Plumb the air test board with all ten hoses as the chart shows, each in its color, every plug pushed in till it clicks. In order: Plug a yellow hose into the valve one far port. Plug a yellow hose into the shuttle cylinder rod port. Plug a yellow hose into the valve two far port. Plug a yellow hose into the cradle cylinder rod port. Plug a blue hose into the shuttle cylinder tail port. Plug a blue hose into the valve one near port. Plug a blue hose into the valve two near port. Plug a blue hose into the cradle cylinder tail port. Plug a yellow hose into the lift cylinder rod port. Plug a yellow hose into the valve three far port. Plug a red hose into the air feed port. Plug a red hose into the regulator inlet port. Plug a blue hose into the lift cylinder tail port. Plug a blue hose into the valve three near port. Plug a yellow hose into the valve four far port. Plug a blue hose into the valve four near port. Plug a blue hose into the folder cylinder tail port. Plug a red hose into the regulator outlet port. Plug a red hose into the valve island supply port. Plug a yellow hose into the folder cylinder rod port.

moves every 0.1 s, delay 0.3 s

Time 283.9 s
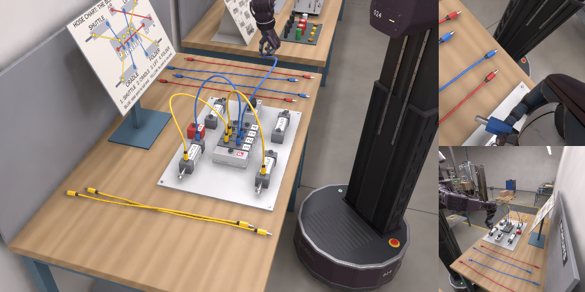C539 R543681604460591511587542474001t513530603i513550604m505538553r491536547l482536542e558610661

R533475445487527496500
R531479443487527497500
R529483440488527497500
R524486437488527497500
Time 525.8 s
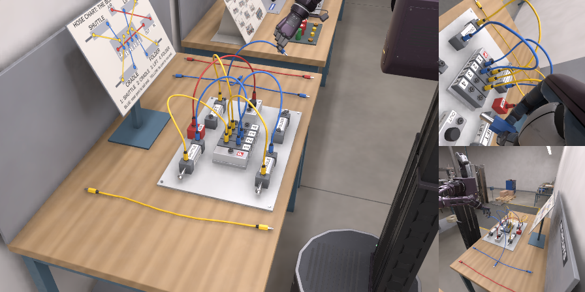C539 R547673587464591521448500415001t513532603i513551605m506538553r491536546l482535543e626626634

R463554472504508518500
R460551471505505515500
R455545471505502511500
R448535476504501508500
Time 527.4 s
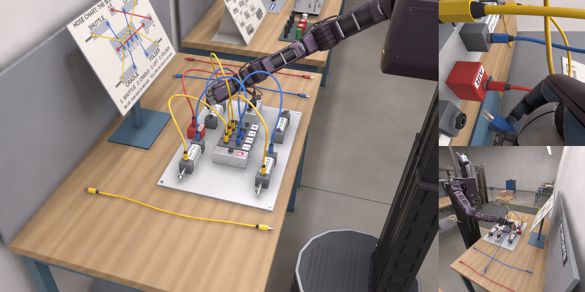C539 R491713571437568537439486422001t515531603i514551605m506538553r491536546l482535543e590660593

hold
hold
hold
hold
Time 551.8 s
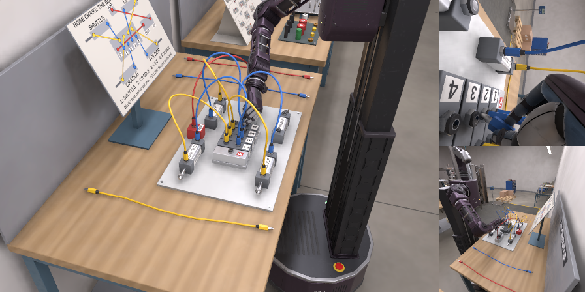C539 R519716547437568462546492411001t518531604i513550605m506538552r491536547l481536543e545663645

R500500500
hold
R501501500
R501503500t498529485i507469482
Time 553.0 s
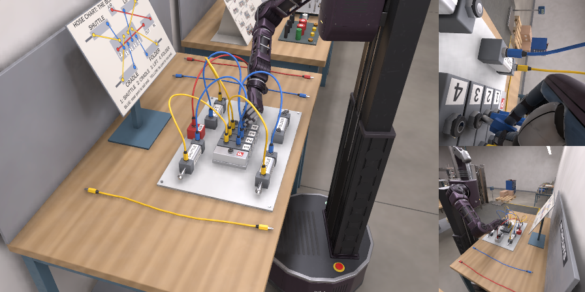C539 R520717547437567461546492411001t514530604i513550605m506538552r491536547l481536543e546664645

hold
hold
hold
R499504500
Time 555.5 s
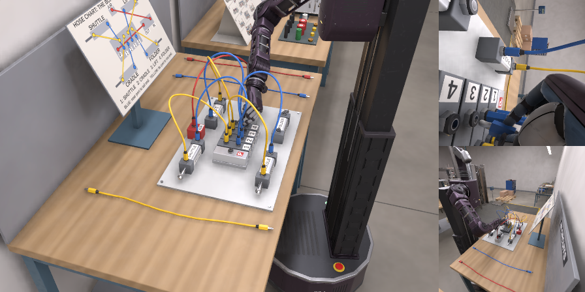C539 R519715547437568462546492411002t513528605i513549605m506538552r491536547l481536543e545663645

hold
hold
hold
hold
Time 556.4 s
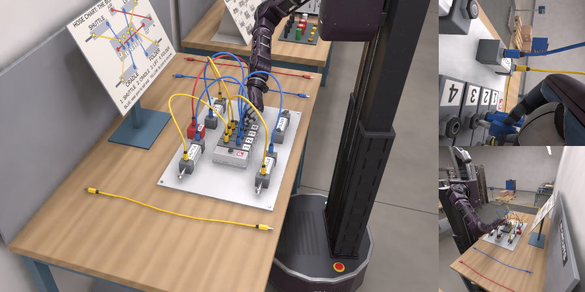C539 R520715547437568462546492411002t513528605i515549605m506538552r491536547l481536543e546663646

hold
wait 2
R501500499
R502500499
hold
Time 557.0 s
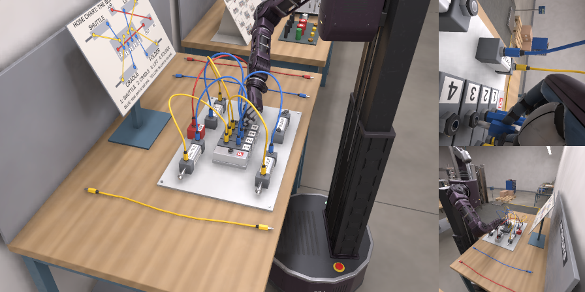C539 R520715547437568462546492411002t513529605i515549605m506538552r491536547l481536543e545663645

R501502499
R501504499t504519493
R501505499
R501504499
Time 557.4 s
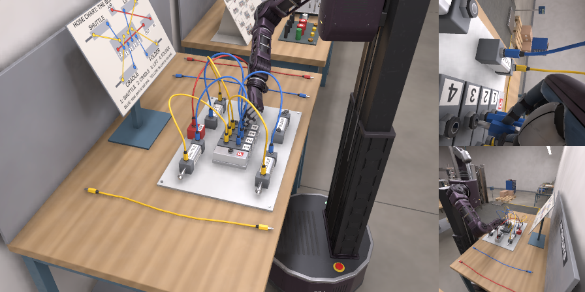C539 R520716547437568462546492411002t513529605i515549605m506538552r491536547l481536543e546664645

hold
R503502500
R505503501
hold
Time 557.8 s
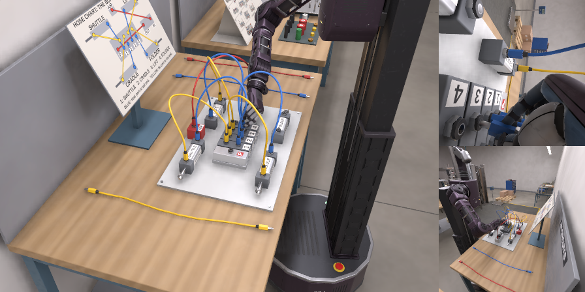C539 R520717547437567462546492411002t513529605i515549605m506538552r491536547l481536543e546664645

hold
Rt502520493
hold
hold
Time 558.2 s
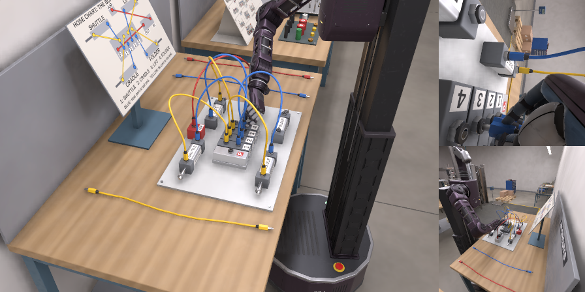C539 R521717548437567462546492411002t513529605i515549605m506538552r491536547l481536543e547665646

hold
R500504501t503523490i502479490
R500507502t505531484i504471484m500500501
R500510502t505532483i504470483
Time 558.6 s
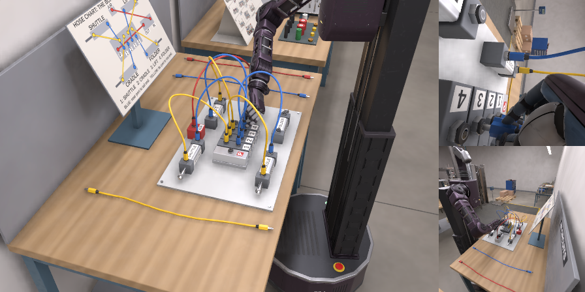C539 R521717548437568462546492411002t512529605i515550605m506538552r491536547l481536543e547665646

R500511501i506470483
R499513500
R499515500
hold
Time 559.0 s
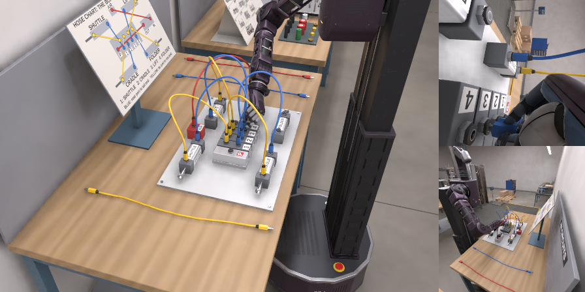C539 R522720548437567461546492412000t509531604i513550605m506538553r491536547l481536543e548666645

hold
R498507500
hold
hold
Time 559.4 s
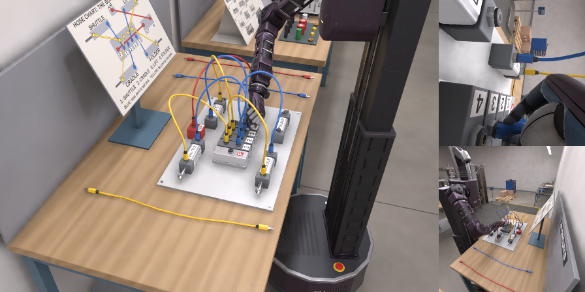C539 R522722548437567461546492412000t506532603i513550605m506538553r491536547l481536543e549667645

R499503500t510527487i506472485l500499501
R500500499t508514495i503484494m500499504r500500502
R501500498t507497500i500500499m500498505r501497505l501497504
Rt506492501i499506500m500499505r500498507l501498506
R501501499t506491501i499507500l501499506
R501499500t504493500i499506500m500500502r500500504l500500504
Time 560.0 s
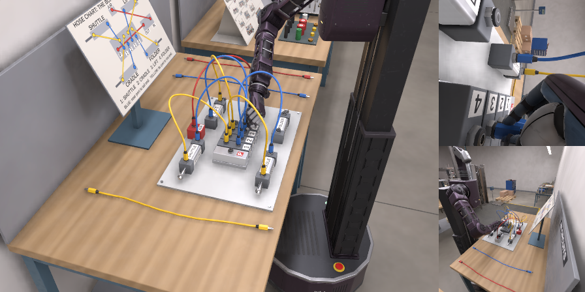C539 R522721548437567462546492411001t507530604i514551605m506536556r491536549l481534544e549667645

R503495501t501497500i500502500
R506492503m499500502
R509487504t499501500i500499500
R508483504500500499500m500500502
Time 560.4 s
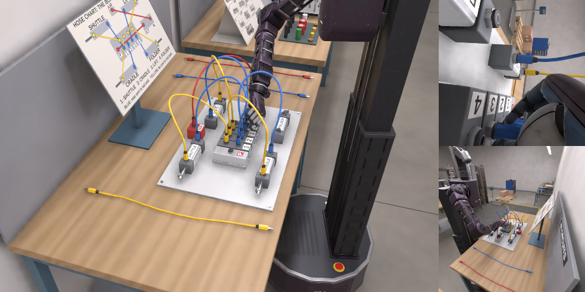C539 R523721548437568462546492411013t514521604i512557605m506536559r492534555l482533550e549666645

R498478502498500498500
R490474501495500496500
R494472508497500495500m500501501
R505472517501500495500
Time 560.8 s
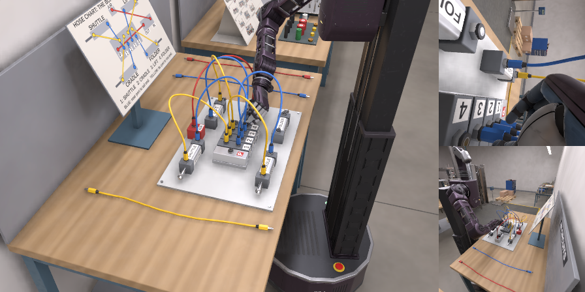C539 R525714550438568461545491411012t513522604i513557605m505536561r492534555l482533550e549664649

R511471520503500495500
R510472517504500494500
R507473514504500494500
R505474513505500494500
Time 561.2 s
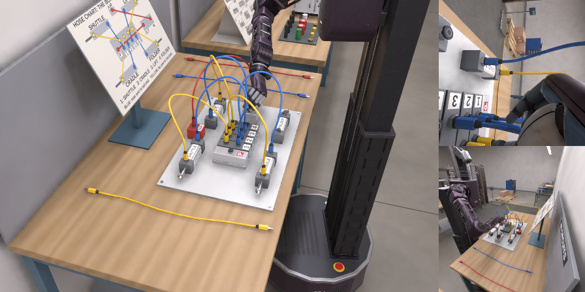C539 R525703556443572461545487411012t513522604i513556605m506537562r492534555l482533550e545655656

R503472512505500493500
R501470511506500491500
R501469510506500491500
R500468510507499491500
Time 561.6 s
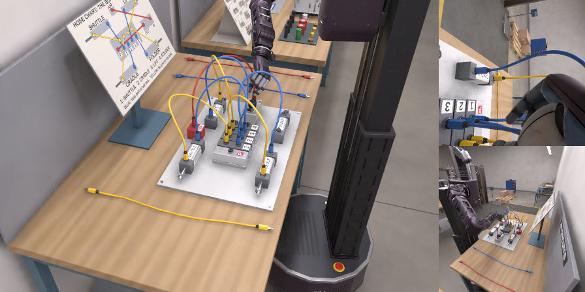C539 R528692562449579465543489411012t513522604i513556605m506537562r492534555l482533550e541643662

R499469510508499491500
R497469511510500490500
R497470511511500490500
R497472511510500491500
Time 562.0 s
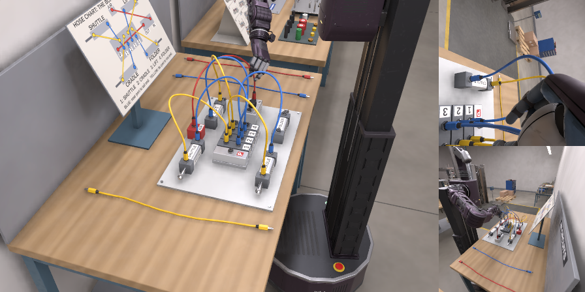C539 R528679567460587473543492410012t513522604i513556605m506537562r492534555l482533550e535625663

R498481507506500494500
hold
hold
hold
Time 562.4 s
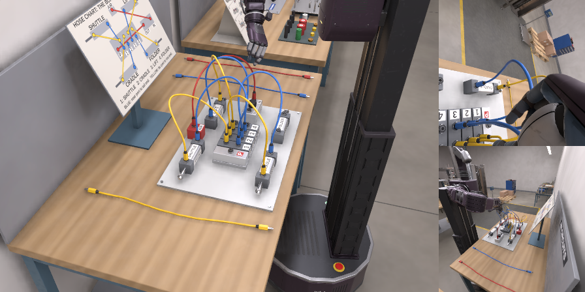C539 R527669572470594484542498409012t513522604i513556605m506537562r492534555l482533550e533607662

hold
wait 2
R501500498
hold
R501499498
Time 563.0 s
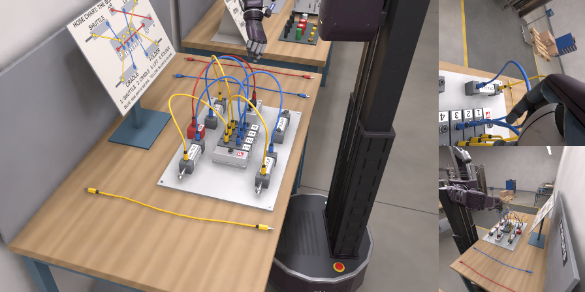C539 R527669572471594484542498409012t513522604i513556605m506537562r492534555l482533550e533607662

hold
hold
R501500499
R501498499e500497500
R501491499e500491499
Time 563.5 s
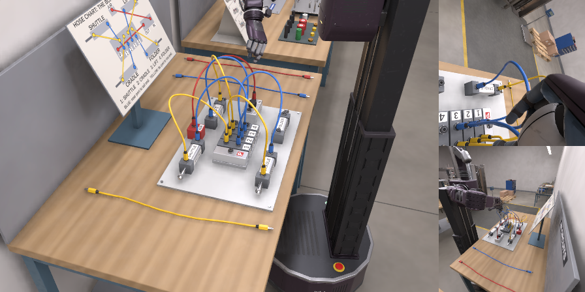C539 R527669572471594484542498409012t513522604i513556605m506537562r492534555l482533550e532607662

R500482499e500482500
R501476499e500477500
R501475499e500475500
R501478499e500478500
R500486499
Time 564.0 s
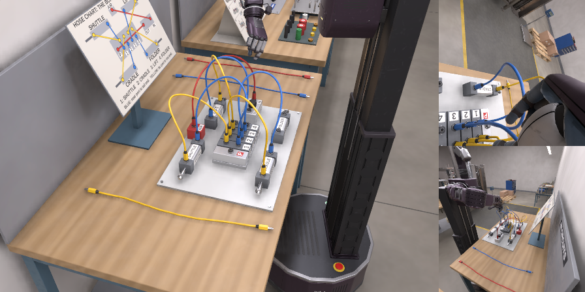C539 R527664572471594484542498409012t513522604i513556605m506537562r492534555l482533550e532600662

hold
hold
hold
R501499498
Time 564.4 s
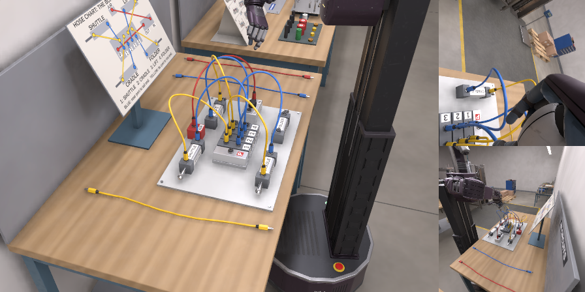C539 R527657572471594484542498409012t513522604i513556605m506537562r492534555l482533550e532594662

hold
hold
B501505502
B504513506
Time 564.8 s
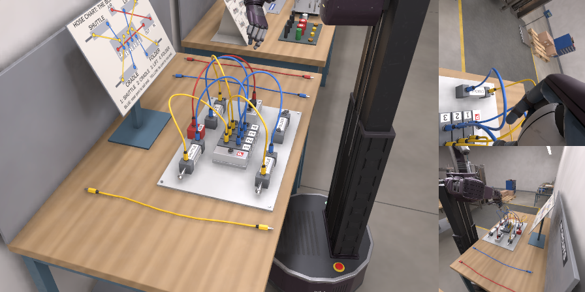C539 R527656572471594484542498409012t513522604i513556605m506537562r492534555l482533550e532594662

B507524511
B509534515
B511543518
R500500496501500500500 B513550522
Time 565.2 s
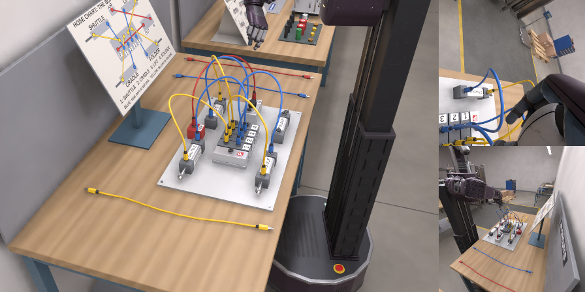C539 R526656567471594483543497410012t513522604i513556605m506537562r492534555l482533550e529594655

B515557525
R501500500 B516562528
B516565529
B517566529
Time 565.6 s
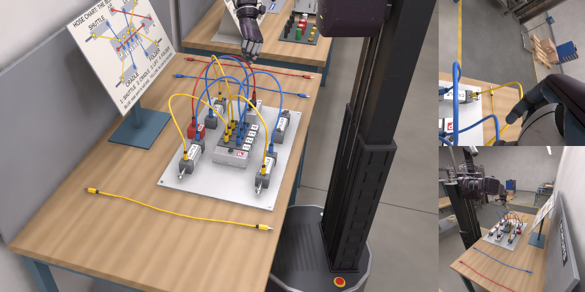C539 R520656540472594482549498413012t513522604i513556605m506537562r492534555l482533550e517594629

B517567529
B516565528
B515560526
B514554524
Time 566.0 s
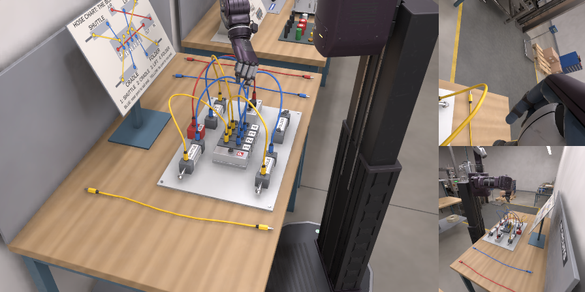C539 R515656504474594480556498417012t513522604i513556605m506537562r492534555l482533550e505594593

B512547521
B511540518
B508530514
B505520509
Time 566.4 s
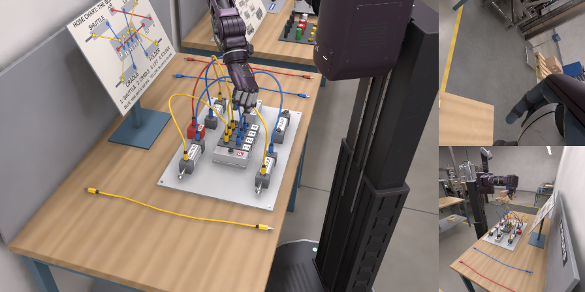C539 R513657473475595479562498422012t513522604i513556605m506537562r492534555l482533550e497594562

B503510504
hold
hold
hold
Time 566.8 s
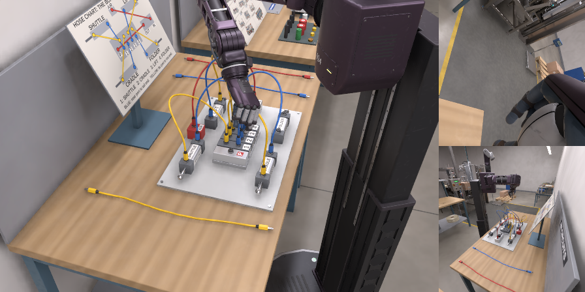C539 R513656461476595478564499423012t513522604i513556605m506537562r492534555l482533550e494594549

hold
hold
hold
hold
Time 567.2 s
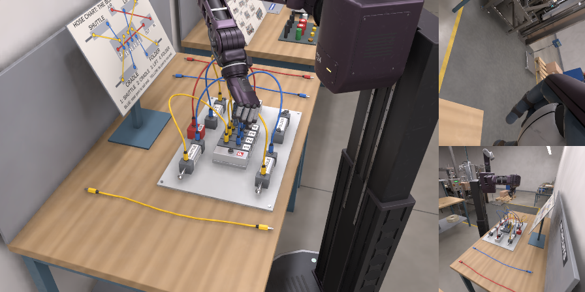C539 R513656462476594477564498423012t513522604i513556605m506537562r492534555l482533550e494594550

hold
R502507499502495497500t500498500i500502500
R502515497504491494500
R502524494507487490500
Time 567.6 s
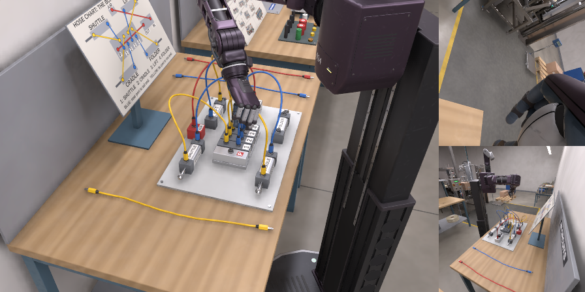C539 R513656462476594478564498423012t513522604i513556605m506537562r492534555l482533550e494594550

R505529492510485486500
R510533488515490483500
R513534485518500482500
R512532486518513484500e496518466
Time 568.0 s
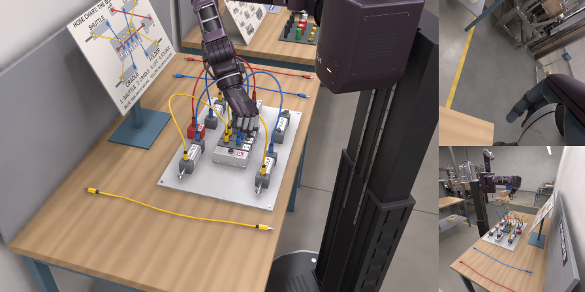C539 R514665461492598484575495434015t512520604i513558605m506537562r492534555l482533550e492600542

R510528489516524487500e498508479
R508525493513530490500
R507525495510531492500
R506528496508532492500
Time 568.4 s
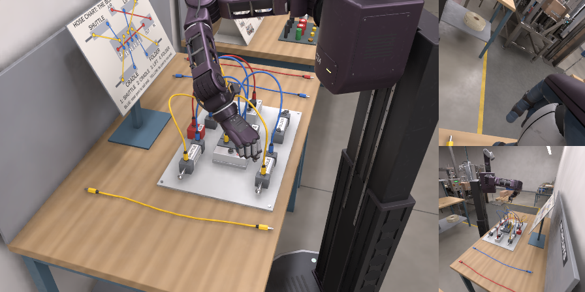C539 R519678456515599506564495424015t512520604i513558605m506537562r492534555l482533550e490608529

R505532495507532493500
R504539496506531493500e501510487
R503543496505529493500e505527495
R504551498503526493500e514552511
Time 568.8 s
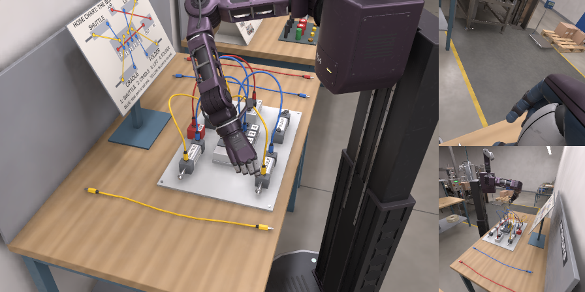C539 R522690455530595509525501403015t512520604i513558605m506537562r492534555l482533550e490610525

R502558499503524494500e523565517
R500558500502517497500e523555508
R500552500e516534490
R501541499e507515476
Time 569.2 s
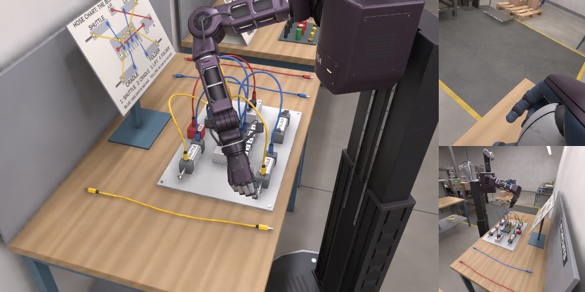C539 R523710453542591501489506401015t512520604i513558605m506537562r492534555l482533550e494627526

R500531498500501501500
R498519499
hold
hold
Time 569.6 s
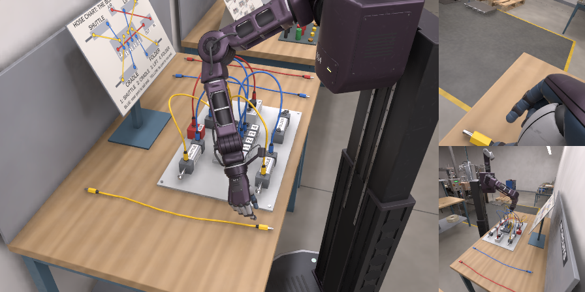C539 R524727453543590498482507402015t512520604i513558605m506537562r492534555l482533550e498636518

hold
hold
R505507498
R510515497
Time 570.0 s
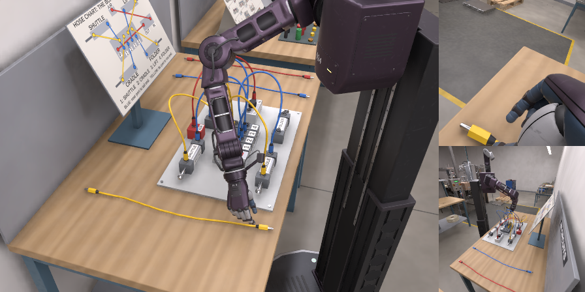C539 R523729453543590498481507402015t512520604i513558605m506537562r492534555l482533550e499636517

R513519497501501500500
R513518498
R511517499
R508515499
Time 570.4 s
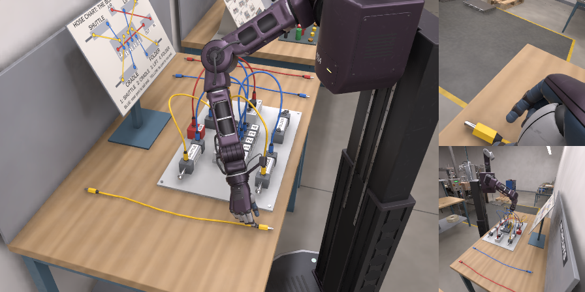C539 R526734453543590498481507402015t512520604i513558605m506537562r492534555l482533550e502641516

R505510499
R503506501500500500500
hold
Ri499504502
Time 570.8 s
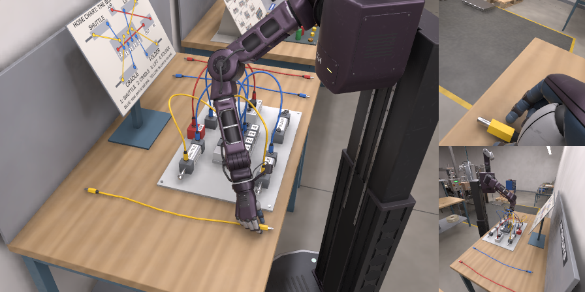C539 R529738452542590497480506402014t512520604i513556604m506537562r492534555l482533550e505645515

hold
Rt500505500i499499501
Ri499498501
hold
Rt500504500i500497500
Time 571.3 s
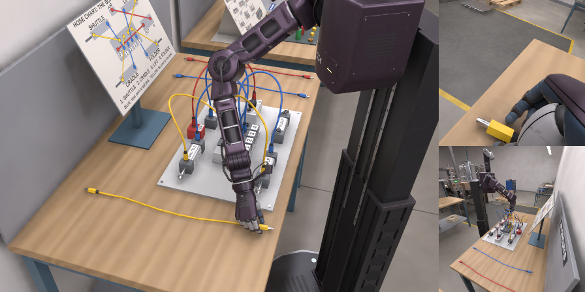C539 R529738452542590496480505402013t512520604i513555605m506537562r492534555l482533550e505645515

Rt500504500i500496500
Rt500504500
Rt499500500
Rt500505499i500495499
